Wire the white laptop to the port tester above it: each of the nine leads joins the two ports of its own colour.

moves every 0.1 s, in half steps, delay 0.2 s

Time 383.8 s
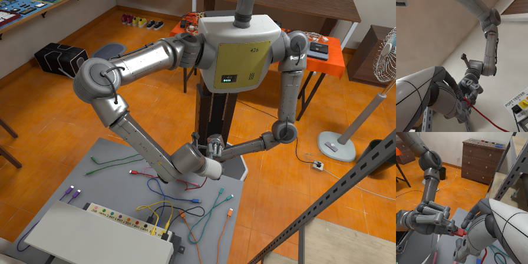C549 R515690367488588546595524479012t516530622i518571624m507547580r489543571e432592375 L517688370485500401500600500000t518459622i519439624m507451568r488453560e608692423

L501498503t501486494
Lt501486494
Lt501486494
Lt501486494
Lt501486494
Lt501486494
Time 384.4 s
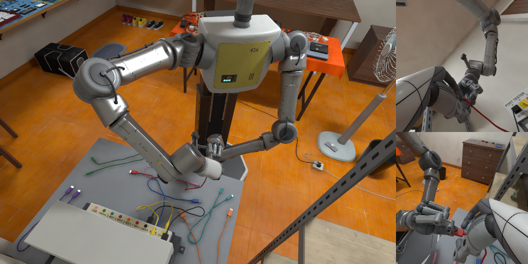C549 R515690367488588546595524479012t516530622i518571624m507547580r489543571e432592375 L516688370485500401500600500000t518459622i519439624m507451568r488453560e608692423

Lt501486494
Ri500499500 L502496501t501486494
R503498503501498498500t500504500i500496500 Lt501486494e497494492
R503498503502494496500i500495500 L501498503t501486494
Rt501504500i501495500 Lt501486494
R501500503t501504500i501495500 Lt501486494
R503498503500498500500t501504500i501495500 Lt501486494
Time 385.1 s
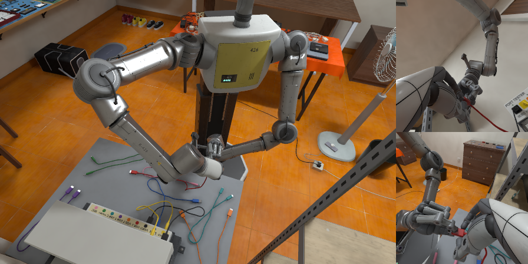C549 R515689367488588546595523481008t517533622i518568624m507547580r489543571e432593375 L516688370485500401500600500000t518459622i519439624m507451568r488453560e608692422

Rt500501500i500499499 Lt501486494
Rt501508497i501491495m500500498r500501499 Lt501486494
Rt502516494i503484491m500500496r500500497 Lt501486494
Rt502521492i504481489r500500497 Lt501486494
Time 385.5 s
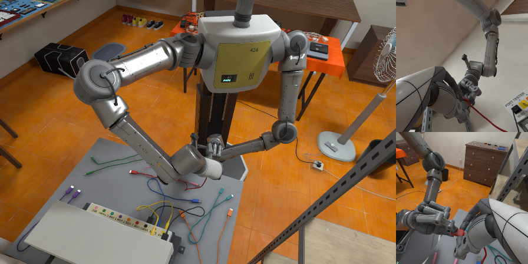C549 R515690367488588546596523483005t517535622i519565624m507547580r489543571e432593374 L516688370485500401500600500000t518459622i519439624m507451568r488453560e608692422

R501498503t502520492i503482490m500500497r500500497 Lt501486494
Rt502520492i504481490m500500497r500500497 Lt501486494
Rt502520492i504481490m500500497r500500497 Lt501487495i502512495
Rt502520492m500500497r500501497 Lt500494498i501505498
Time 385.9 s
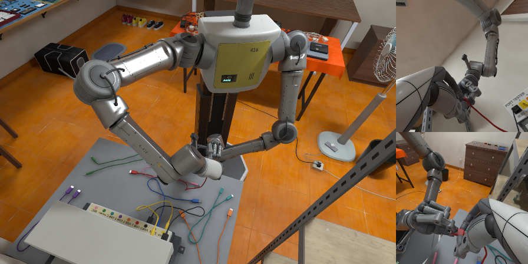C549 R515690367488588546596522483002t517537621i519563623m507547576r489543568e432593374 L516688370485500401500600500000t518459622i519439624m507451568r488453560e608692422

Rt502520492m500500497r500501497 Lt500501500i500501500
Rt502519493m500500497r500501497 Li500500499
Rt502519493m500500497r500501497 Lt500501500i500500499
Rt501519493m500501498 Li500499499
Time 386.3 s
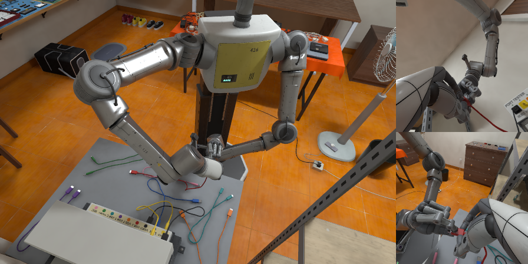C549 R515690367488588546596522483001t518537621i519563623m507547572r489544564e432593374 L516688370485500401500600500000t518459622i519438624m507451568r488453560e608692422

Rt501519493m500501498r500501499 Lt500502500i500498500
Rt501519492m500501499r500501499 Lt499506499i499495500m500501502r500501502
Rt501519492m500501499 Lt499509500i499491500m500501506r500502505
Rt501519493 Lt499509500i499491500m500502508r500501506
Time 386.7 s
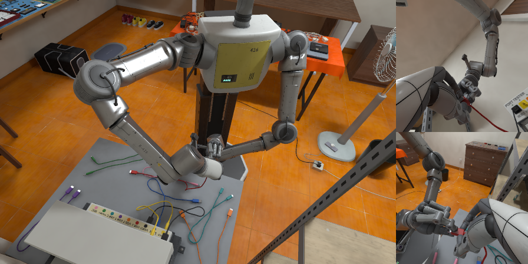C549 R515690367488588546596523483002t518537621i519563623m507548569r489546561e432593374 L516688370485500401500600500001t518461622i519436624m507451568r488453560e608692422

Rt501518493 Lt499506500i499495500m500501508r501501506
Rt501518493 Lm500500506r501501505
Rt501518493 Lr500501504
Rt501518493 Lr500501503
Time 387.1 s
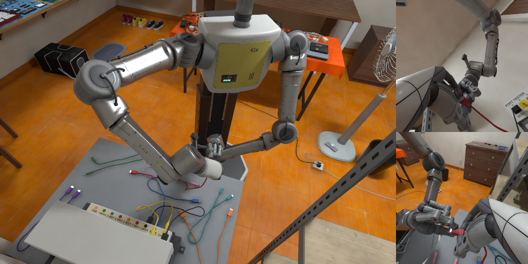C549 R515690367488588546596523483002t518538621i519563623m507549568r489546560e432593374 L516688370485500401500600500015t516471622i517426624m507454576r489455567e608692422

Rt501518494
Rt501518494 L501498507m499500501
Rt501518493 L504498515
Rt501519493 L506498529
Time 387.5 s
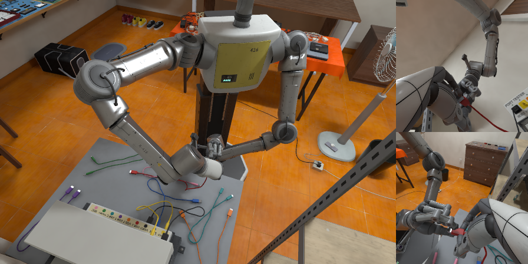C549 R515690367488588546596523483002t518537621i519563623m507549568r489546560e432593374 L516688370485500401500600500016t516472622i517426624m507453579r489457571e608692422

Rt501519493i504480489 L509498544
R496496498500492500500t501518493 L511498558
R487496494500478500500t501518493 L511498567
R477494487499460502500t501518493 L509500552
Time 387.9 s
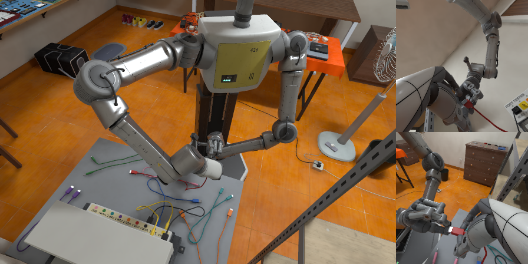C549 R515690367488588546596523483002t518538621i519563623m507549568r489546560e432593374 L517688375485500401500600500016t516472622i517426624m506453580r489457571e609693424

R466492482499444502500t501518493 L504498524
R458490476499432502500t501518493 L502498505
R454490475500428500500t501518493
R454490477499426502500t501518493
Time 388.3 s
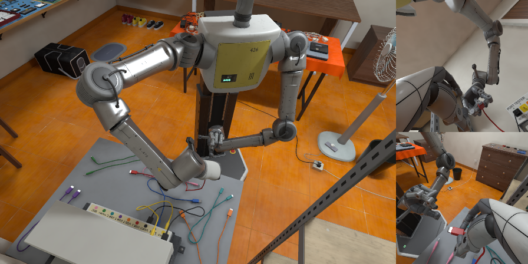C549 R510689364476588541597523507002t518538621i519563623m507549568r489546560e434594372 L518688385485500401500600500016t516472622i517426624m506453580r489457571e611696428

R453490478499424502500t501518493
R453488478497424501500t501518493
R453490478497426501500t501518493
R450490479499424502500t501518493
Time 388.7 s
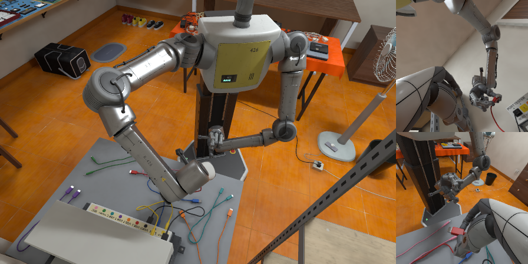C549 R499687358459588524581523555002t518538621i519563623m507549568r489546560e440595368 L518688385485500401500600500016t516472622i517426624m506453580r489457571e611696428

R448490478499424502500t501518493e524480491
R448488478499424502500t501518493
R448488478499426502500t501518493
R446490478497426501500t501518493
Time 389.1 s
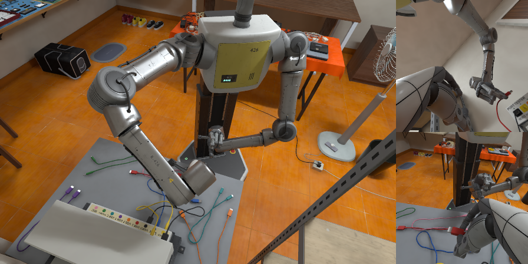C549 R488686352454589499542523588002t518538621i519563623m507549568r489546560e444592367 L518688385485500401500600500016t516472622i517426624m506453580r489457571e611696428

R445490477497426501500t501518494
R445488477497426501500t501518494
R445488477499424502500t501518493
R445490477500424500500t501518493i504480488e473472525
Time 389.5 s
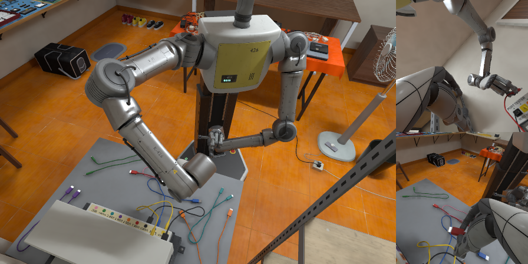C549 R477684346461589475493524597002t518538621i519563623m507549568r489546560e443588368 L518688385485500401500600500016t516472622i517426624m506453580r489457571e611696428

R443490476500426500500t501518493
R443490476498426499500t500518493i504480488
R443492476498426499500t500518493
R446518478499430502500t500518493
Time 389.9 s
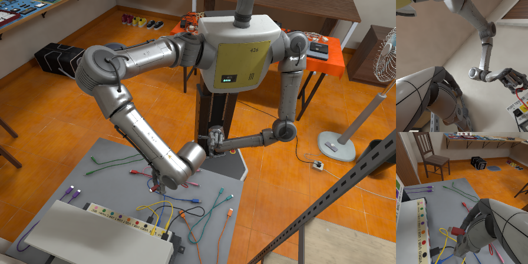C549 R466682340480589459445525580002t518537621i519563623m507549568r489546560e436582374 L518688385485500401500600500016t516472622i517426624m506453580r489457571e611696428

R453556478499438502500t500518494
R469594486500458500500t501518494e496538489
R485616493498480499500t501518494
R499612497t501518493
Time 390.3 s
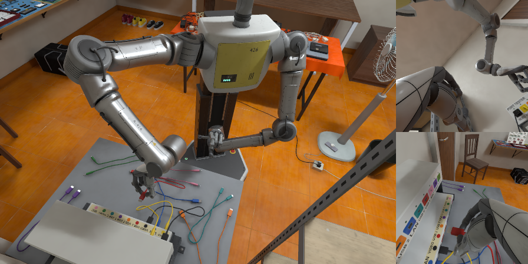C549 R456687335502589454414525545002t518538621i520563623m507549568r489546560e427582382 L518688385485500401500600500016t516472622i517426624m506453580r489457571e611696428

R501594498t501518493
R499568497t501518493
R496548498500500500500t501518494
R499526497t502519493
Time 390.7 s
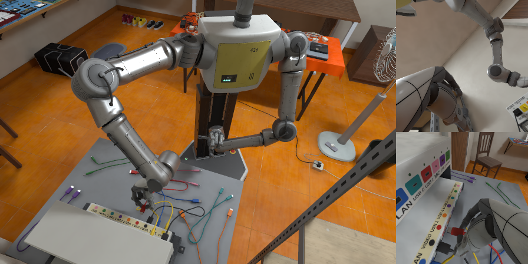C549 R454709332506589454411525537002t518538621i520563623m507549568r489546560e431594375 L519688384485500401500600500016t516472622i517426624m506453580r489457571e611696428

Rt502519493
R502498501t502519493
Rt502519493
Rt502520492i503479488
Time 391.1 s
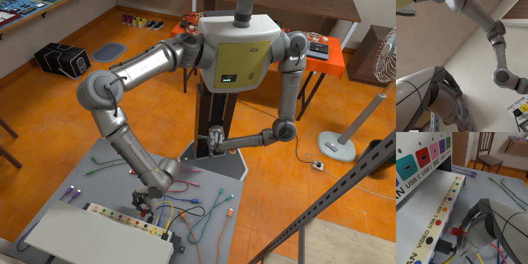C549 R454716332506589454411525537002t518538621i520563624m507549568r489546560e433599373 L518688385485500401500600500016t516472622i517426624m506453580r489457571e611696428

R500498500495506502500t502520492
R498500495490512502500t502520492
R497500492492510503500t502520492
R497500492t502520492
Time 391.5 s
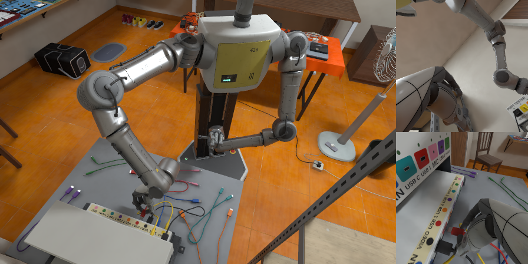C549 R453716331504588452411526539002t518538621i519563623m507549568r489546560e433599372 L518688385485500401500600500016t516472622i517426624m506453580r489457571e611696428

R498498495497502501500t502520492
R500498496t502520493
R500498496t502520493
R500498496t502520493
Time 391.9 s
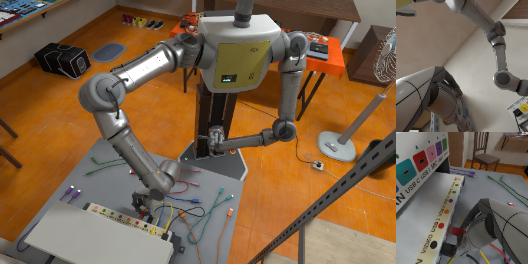C549 R453716329502586449413526541002t518538621i519563623m507549568r489546560e434600372 L518688385485500401500600500016t516472622i517426624m506453580r489457571e611696428

Rt502520492
R500498496t502520492
Rt502520493
Rt502520493
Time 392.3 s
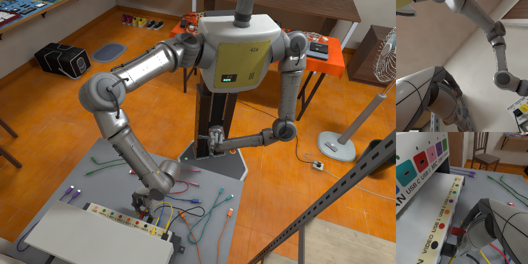C549 R453716329502586449413526541002t518538621i519563624m507549568r489546560e434600372 L518688385485500401500600500016t516472622i517426624m506453580r489457571e611696428

Rt502520493
R500498500t502520492
R502498505t502520492e506496496
R504498506503500508500t502520492
R506496505507500519500t502520493
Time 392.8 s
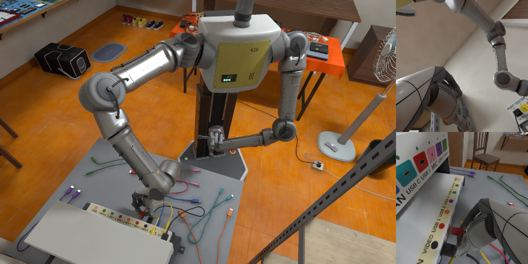C549 R453716329502586449413526541002t518538621i519563624m507549568r489546560e434600372 L518688385485500401500600500016t516472622i517426624m506453580r489457571e611696428

R507496503505500518500t502520493
R505498502502500510500t502520492
Rt502520492
Rt502520492i505478487
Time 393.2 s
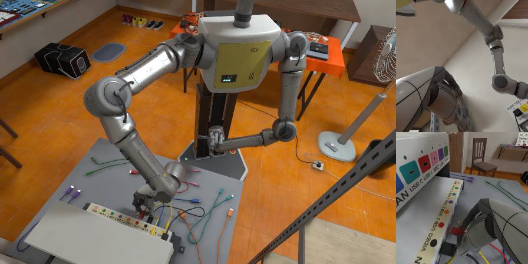C549 R453716330494587452411517542002t518538621i519564624m507549568r489546560e439600368 L519688385485500401500600500016t516472622i517426624m506453580r489457571e611696428

Rt502520492
R501498503500496500500t502520492
R501498503500492500500t502520492
R500498500500492500500t502520492
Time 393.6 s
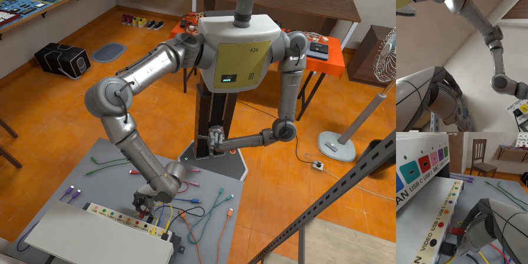C549 R453716330494587452410516541002t518538621i519564624m507549568r489546560e439601368 L518688385485500401500600500016t516472622i517426624m506453580r489457571e611696428

Rt502520492
R501498498t502520492
R501498498t502520492
R501498498t502520492
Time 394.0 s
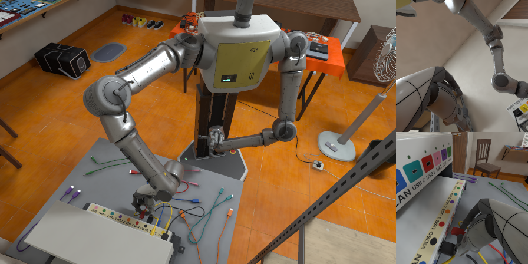C549 R453716330496587451409517537002t518538621i519564624m507549568r489546560e439600369 L518688385485500401500600500016t516472622i517426624m506453580r489457571e611696428

R499498497t502520492
Rt502520492
Rt502520492
Rt502520492
